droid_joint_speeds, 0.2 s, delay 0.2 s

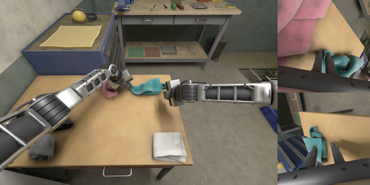R joints 72 41 -106 99 24 -44 -14, 536 -139 867, 64 19 -74, -71 -20 -67, 37. L joints 53 7 -51 41 59 -53 -141, 624 51 821, 33 -41 -85, 28 -82 50, 10. Torso joints 477. Base. Head 0 49. Camera 118 0 1347, 66 0 -75, 0 -100 0

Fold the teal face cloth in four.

[0.00, 0.00, 0.00, 0.00, 0.00, 0.00, 0.00, 0.66, -0.04, 0.07, -0.03, 0.21, -0.08, -0.04, 0.20, 0.95, 0.000, 0.000, 0.000, 0.00, 0.00, 0.00]
